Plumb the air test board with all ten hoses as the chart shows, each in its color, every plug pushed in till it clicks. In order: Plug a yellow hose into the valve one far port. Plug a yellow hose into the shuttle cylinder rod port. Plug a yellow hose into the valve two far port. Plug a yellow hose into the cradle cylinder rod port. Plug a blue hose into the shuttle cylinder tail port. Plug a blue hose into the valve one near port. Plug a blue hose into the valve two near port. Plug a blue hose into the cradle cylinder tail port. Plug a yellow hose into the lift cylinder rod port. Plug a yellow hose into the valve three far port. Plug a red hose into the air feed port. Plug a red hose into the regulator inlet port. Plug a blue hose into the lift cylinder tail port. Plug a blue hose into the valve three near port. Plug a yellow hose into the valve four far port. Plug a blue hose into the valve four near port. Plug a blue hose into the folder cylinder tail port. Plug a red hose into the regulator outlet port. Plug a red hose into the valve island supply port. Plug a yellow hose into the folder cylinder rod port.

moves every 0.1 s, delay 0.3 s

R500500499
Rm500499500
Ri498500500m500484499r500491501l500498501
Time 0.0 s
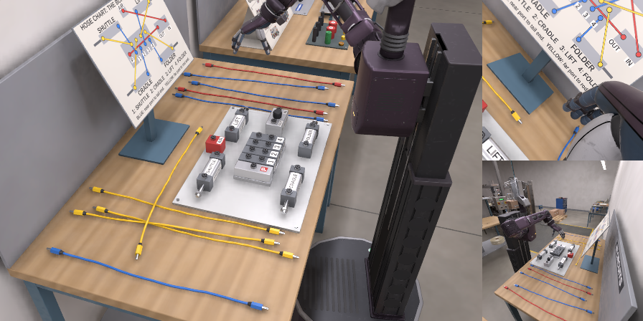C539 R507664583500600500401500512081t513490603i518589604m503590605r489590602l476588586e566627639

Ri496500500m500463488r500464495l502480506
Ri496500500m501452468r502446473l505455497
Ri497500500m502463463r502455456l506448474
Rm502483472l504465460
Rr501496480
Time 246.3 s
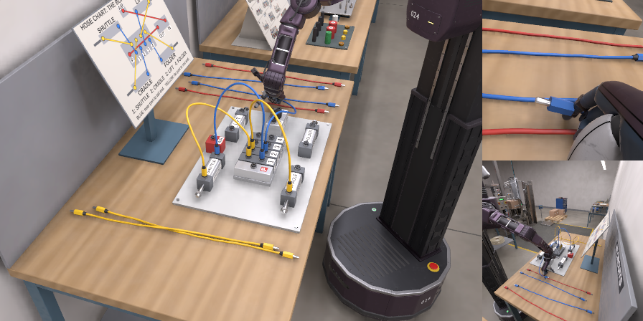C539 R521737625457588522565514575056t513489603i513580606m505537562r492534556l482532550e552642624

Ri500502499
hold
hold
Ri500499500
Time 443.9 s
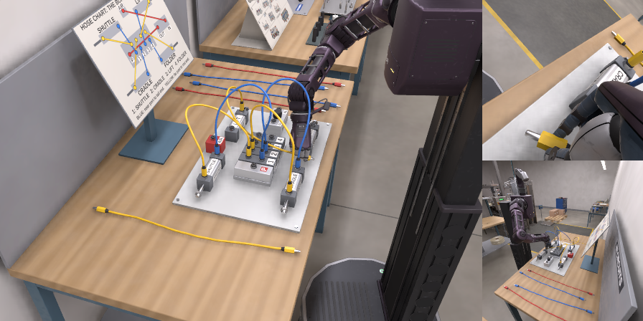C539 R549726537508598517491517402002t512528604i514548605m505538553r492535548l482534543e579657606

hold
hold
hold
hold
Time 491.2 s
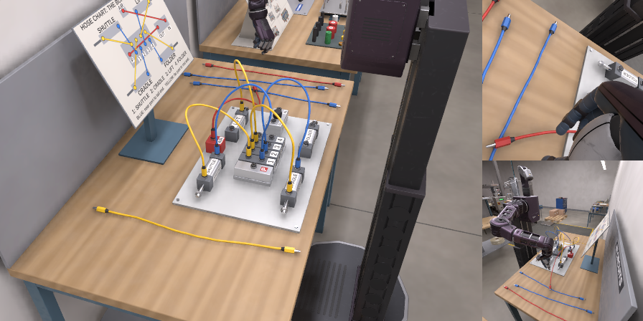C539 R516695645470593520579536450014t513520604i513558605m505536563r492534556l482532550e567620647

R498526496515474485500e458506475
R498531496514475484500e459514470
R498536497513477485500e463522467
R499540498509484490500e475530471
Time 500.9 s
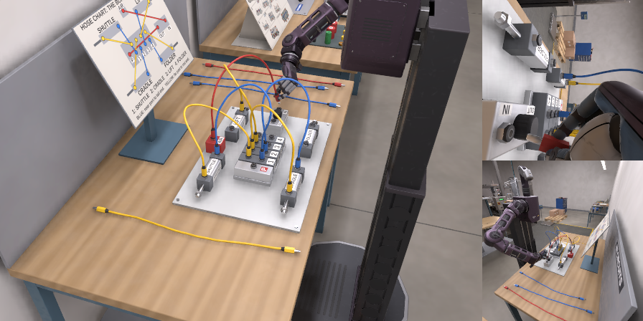C539 R531713596439568458545486412002t511528604i513548605m505537553r491535547l482535543e593641645

R499506497503500501500
R499513495504500502500
R499511495503500502500
hold
R500500499501500500500
hold
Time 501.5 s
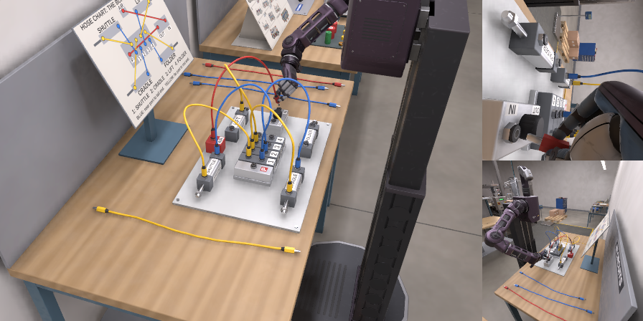C539 R531716595438568460545489411002t511528604i513548605m505537553r491535547l482535543e593643644

hold
hold
Rt507532484r500501500
R500500499
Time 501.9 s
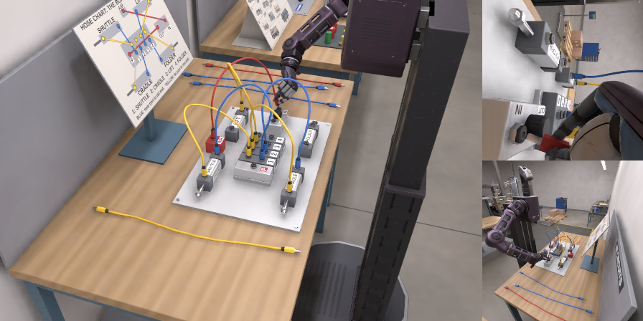C539 R531717595438568461545490411002t511528604i513548605m505537553r491535547l482535543e593643644

R500502499e503504498
R501504499e504506497
R501504500e504506497
R501504500e503506497
Re503505498
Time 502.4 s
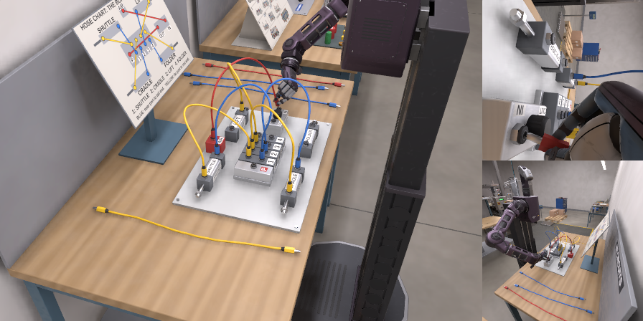C539 R531718595438568461545490411002t512528604i513548605m505537553r491536547l482535543e593644644

R501502499
R502501500
R503501502
R504502503e506502498
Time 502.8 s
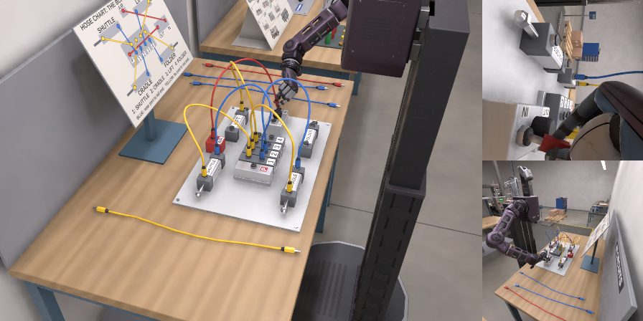C539 R531719596438568461545490411002t511528604i513548605m505537553r491536547l482535543e595646643

R504502503e508504497
R503502501e505502498
hold
hold
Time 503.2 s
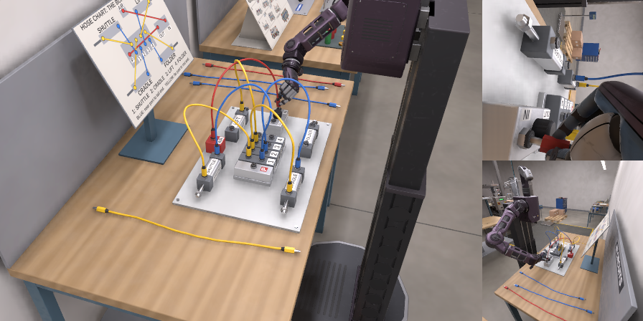C539 R533719596438568461545490411002t511528604i513548605m505537553r491536547l482535543e596647642

hold
hold
hold
hold
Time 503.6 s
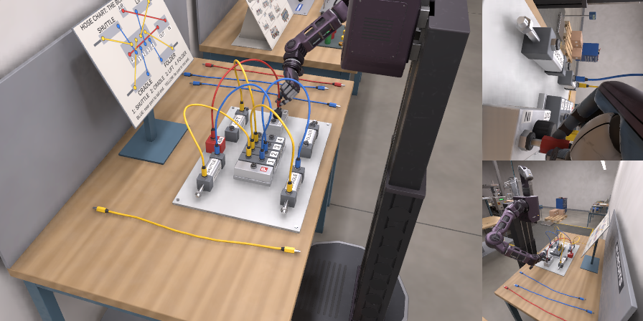C539 R533719596438568461545490411002t510528604i513548605m505537553r491536547l482535543e597647642

Rt509532484i506471483
hold
R501502501
R501504503
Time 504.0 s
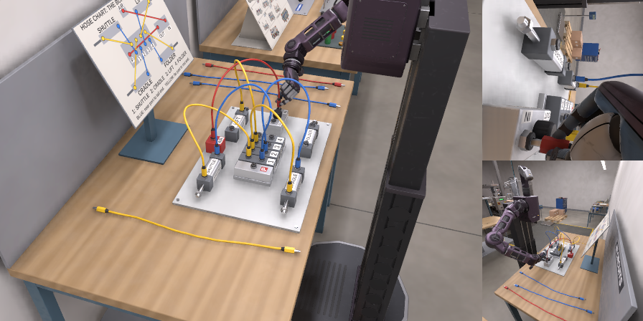C539 R533719596438568461545490411002t511528604i513548605m505537553r491536547l482535543e597647642

R501507504
R501510504e502510495
R501512502e503511494
R501514501t505531484i506468482e502513493
R500514501e501511493
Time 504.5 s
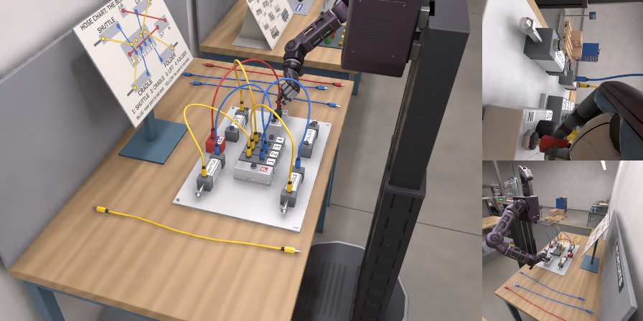C539 R533720597438567460545490411002t512529604i513548605m505537553r491536547l482535543e597648642

hold
hold
R499506500
hold
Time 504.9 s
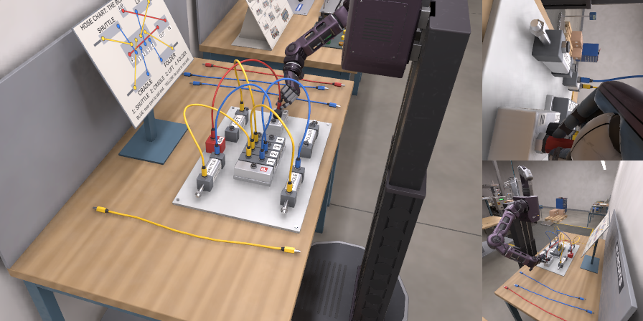C539 R533723598437567461545490411000t506531603i513550606m505537553r491536547l482535543e598652639

R499506500i507466481
R499504500t510525488i506470484l500500501
R500501499t508511496i503484493m500498503r500500502
R500500499t507496501i500501499m500499506r500497505l501499504e504502499
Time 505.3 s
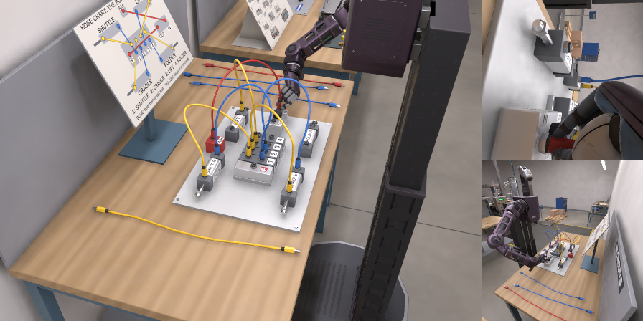C539 R533723598437567461545490411000t506531603i513550606m505537553r491536547l482535543e598652639

R500500500t507492501i500506499r500498504l501498506e504503498
R500500500t507491501i499506499r500499503l501498506e502503498
Rt503493501i499506500m500500502r500500502l500499505e502502498
R501497500t500497501i499502500m500500502
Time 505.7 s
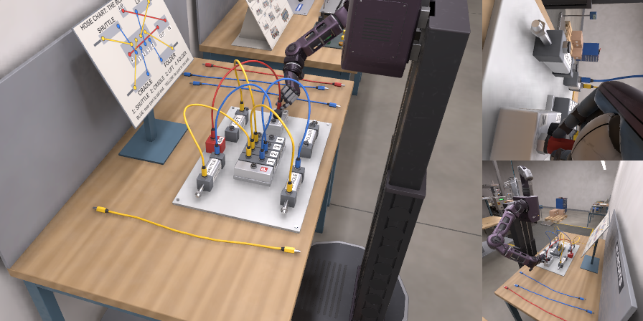C539 R533723598438568461545490411003t509529603i513552606m505536557r491534550l482534545e599652639

R504493501t499500500r500500502l500500501e508497501
R508488504i500499500m500500502r500500502
R509484505
R512478506500500499500
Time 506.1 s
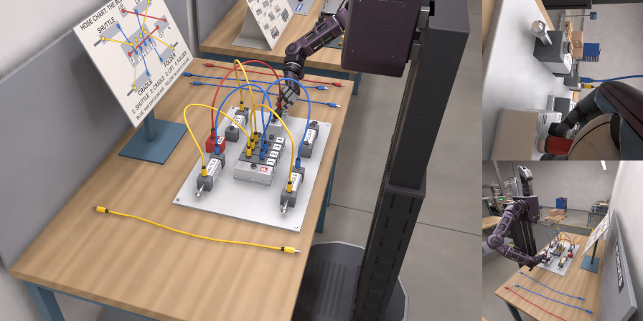C539 R534722598438568461545490411013t513521605i512557605m506536560r492534553l482533551e601652639

R516471506501500498500i500499500r500500501
R518461506502500494500
R518452506504499489500
R513446505505500485500
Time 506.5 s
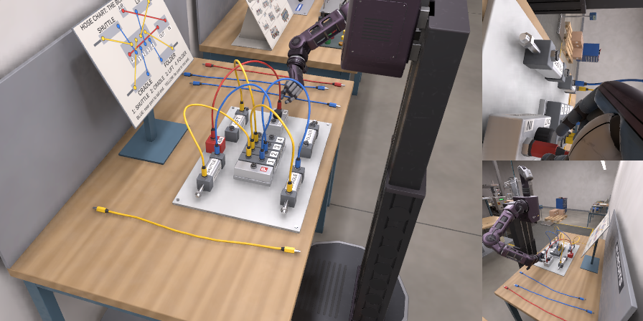C539 R538715601438569461545490411012t513522604i513557605m506536562r492534555l482533551e606643643

R507443502506500484500
R500442499506500483500
R495441497506499483500
R491441495506499482500
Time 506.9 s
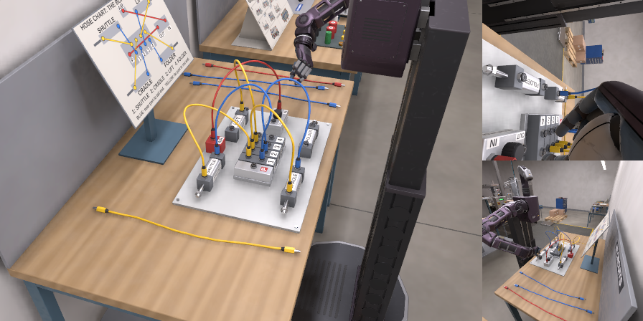C539 R545696603450580466543489410011t513522604i513556605m506536562r492534556l482533551e609624649

R488443494506500483500
R488453495505500486500e480512502
R491468496504500490500e482507502
R492478496502500493500e482498502
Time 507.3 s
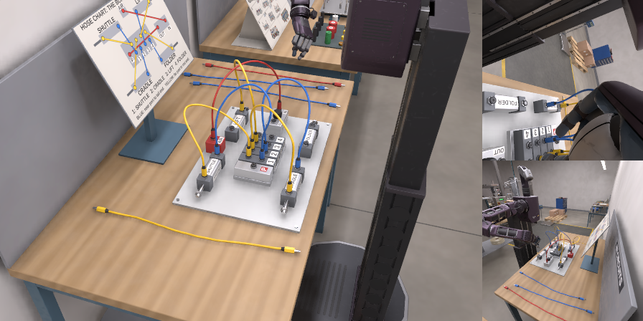C539 R544672603471592474541487410011t513522604i513556605m506536562r492534556l482533551e605620650

R493482496501500494500e485489503
R495484497501500496500e489483503
R497491498501500497500
R499496499
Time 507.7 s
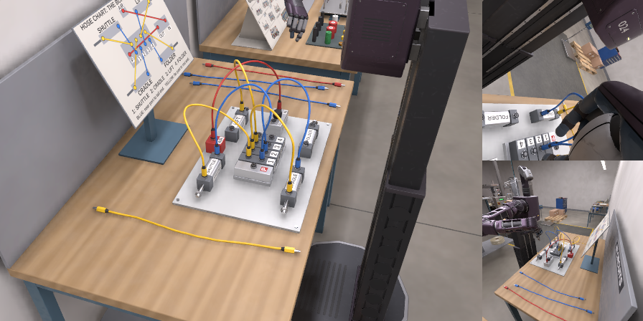C539 R541660602483596479539487409011t513522604i513556605m506536562r492534556l482533551e598620651

hold
hold
hold
hold
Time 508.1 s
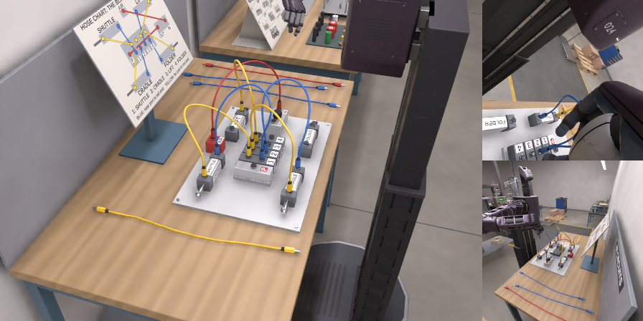C539 R540656601487597480538486409011t513522604i513556605m506536562r492534556l482533551e596618651

hold
R499501498
hold
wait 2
B500498498
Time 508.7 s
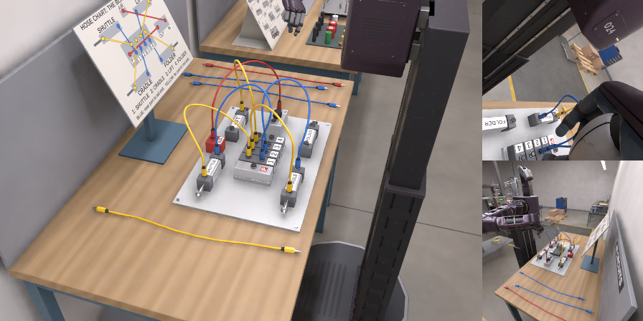C539 R540657601487597480538486409011t513522604i513556605m506536562r492534556l482533551e596618651

B498491489
B495479475
B493467460
R505500504500500501500 B491459450
B489455445
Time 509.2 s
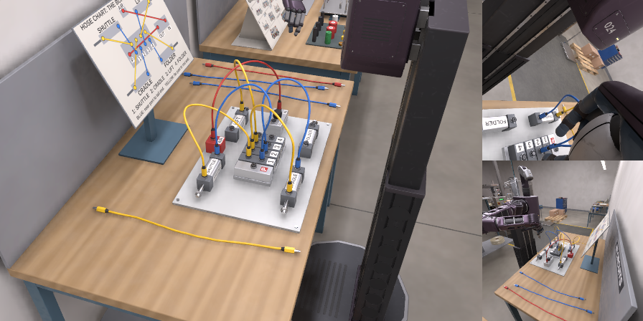C539 R542657604487597480536486408011t513522604i513556605m506536562r492534556l482533551e602618655

B489455446
B491461453
B494470464
B496483479
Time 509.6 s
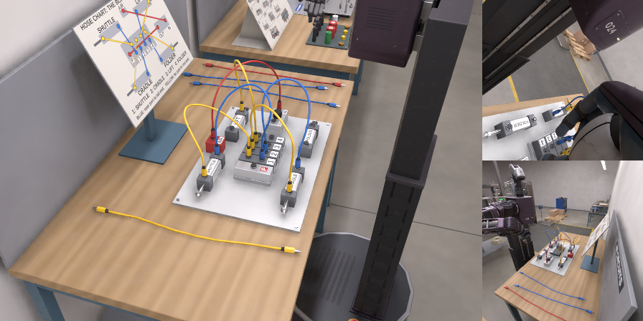C539 R564657628483597482522486403011t513522604i513556605m506536562r492534556l482533551e632618668

R495499496
hold
hold
hold
